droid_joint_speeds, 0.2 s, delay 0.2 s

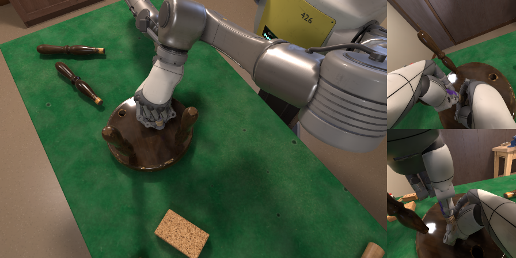R joints 69 54 -59 123 -139 58 -60, 570 17 41, 13 76 -64, 99 -16 1, 7, tips 17 35 121, 19 68 124, 7 48 68, -11 46 60. L joints 114 39 -93 121 82 -93 135, 571 11 94, 0 0 -100, -84 -54 0, 2, tips 17 -39 134, 17 -65 135, 7 -49 67, -11 -47 60. Torso joints 579. Camera 698 327 640, -29 -37 -88, -83 56 4

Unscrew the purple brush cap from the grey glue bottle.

[0.00, 0.00, 0.00, 0.00, 0.00, 0.00, 0.00, 1.00, 0.000, 0.000, 0.000, 0.000, 0.000, 0.000, 0.000, 0.000, 0.000, 0.000, 0.000, 0.000, 0.00, 0.01, 0.00, 0.00, 0.00, 0.01, -0.03, 1.00, 0.000, 0.004, 0.005, 0.000, 0.000, 0.000, 0.000, 0.000, 0.000, 0.000, 0.000, 0.000, 0.000]
